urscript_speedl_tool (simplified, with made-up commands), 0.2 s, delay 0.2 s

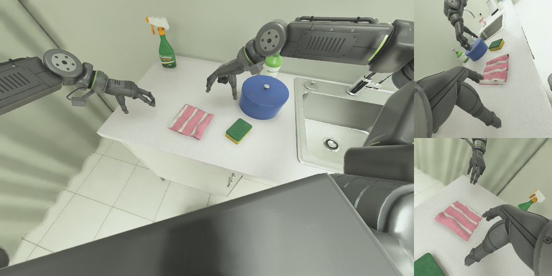R 51 337 386, -7 99 -14, -91 -1 41, 81, tips 13 -10 103, 20 89 104, 5 90 105, -8 34 55, -18 32 50. L -240 373 354, 13 99 4, -95 14 -28, 81, tips 13 11 103, 20 -89 104, 5 -89 105, -9 -34 55, -18 -33 50. Camera 1390, 0 86 52, 100 0 0

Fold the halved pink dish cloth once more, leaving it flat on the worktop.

right: speedl(in_tool([-0.002, 0.001, 0.001, 0.00, 0.00, 0.00]), a=5)
right: rq_move(0)
right: set_thumb([0.000, 0.000, 0.000])
right: set_index([0.000, 0.000, 0.000])
right: set_middle([0.000, 0.000, 0.000])
right: set_ring([0.000, 0.000, 0.000])
right: set_little([0.000, 0.000, 0.000])
left: speedl(in_tool([-0.002, 0.000, 0.001, 0.00, 0.00, 0.00]), a=5)
left: rq_move(1)
left: set_thumb([0.000, 0.000, 0.000])
left: set_index([0.000, 0.000, 0.000])
left: set_middle([0.000, 0.000, 0.000])
left: set_ring([0.000, 0.000, 0.000])
left: set_little([0.000, 0.000, 0.000])
